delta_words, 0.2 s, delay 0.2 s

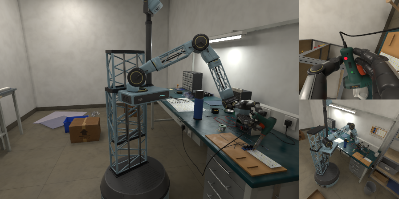R 593 324 877, 11 4 -99, -20 98 2, 32, tips 0 -27 175, 30 19 177, 0 28 177, -30 62 178. Base. Camera 548, 0 25 97, 100 0 0

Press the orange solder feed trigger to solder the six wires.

R right 4 up 8 tipaway 0 close 14t500525491i500481492m500480493r500500500
